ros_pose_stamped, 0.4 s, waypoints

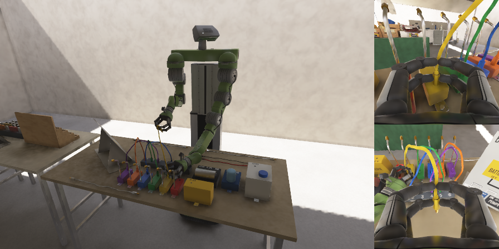R 443 -196 248, 80 -12 -58, -11 -99 6, 0, tips 19 -9 129, 18 6 130, -18 11 129, -18 -13 130. L 680 -56 75, 90 -44 -2, -44 -90 0, 0, tips 18 9 130, 18 -6 130, -18 -12 129, -18 12 129. Base. Camera 1653 407 827, -88 -29 -38, -31 95 -3
right_pose: {position: {x: 0.4425, y: -0.1959, z: 0.2483}, orientation: {x: 0.889, y: -0.034, z: 0.455, w: 0.050}}
right_gripper: {position: 0.0000}
right_thumb: {thumb_x: 0.0188, thumb_y: -0.0085, thumb_z: 0.1293}
right_index: {index_x: 0.0184, index_y: 0.0065, index_z: 0.1298}
right_middle: {middle_x: -0.0184, middle_y: 0.0110, middle_z: 0.1295}
right_ring: {ring_x: -0.0184, ring_y: -0.0129, ring_z: 0.1295}
left_pose: {position: {x: 0.6800, y: -0.0557, z: 0.0750}, orientation: {x: 0.695, y: -0.159, z: 0.683, w: 0.159}}
left_gripper: {position: 0.0000}
left_thumb: {thumb_x: 0.0185, thumb_y: 0.0086, thumb_z: 0.1304}
left_index: {index_x: 0.0184, index_y: -0.0056, index_z: 0.1295}
left_middle: {middle_x: -0.0184, middle_y: -0.0121, middle_z: 0.1293}
left_ring: {ring_x: -0.0184, ring_y: 0.0116, ring_z: 0.1291}
base: {forward: 0.0000, left: 0.0000, turn_left: 0.000}

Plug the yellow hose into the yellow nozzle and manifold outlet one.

right_pose: {position: {x: 0.4448, y: -0.1962, z: 0.2472}, orientation: {x: 0.889, y: -0.034, z: 0.454, w: 0.050}}
right_thumb: {thumb_x: 0.0186, thumb_y: 0.0087, thumb_z: 0.1164}
right_index: {index_x: 0.0184, index_y: -0.0203, index_z: 0.1075}
right_middle: {middle_x: -0.0184, middle_y: -0.0156, middle_z: 0.1096}
right_ring: {ring_x: -0.0184, ring_y: 0.0141, ring_z: 0.1095}
left_pose: {position: {x: 0.6749, y: -0.0535, z: 0.0616}, orientation: {x: 0.702, y: -0.162, z: 0.676, w: 0.157}}
left_thumb: {thumb_x: 0.0185, thumb_y: -0.0024, thumb_z: 0.1214}
left_index: {index_x: 0.0184, index_y: 0.0109, index_z: 0.1165}
left_middle: {middle_x: -0.0184, middle_y: 0.0064, middle_z: 0.1178}
left_ring: {ring_x: -0.0184, ring_y: -0.0059, ring_z: 0.1176}
base: {forward: 0.0001, left: 0.0000, turn_left: 0.000}
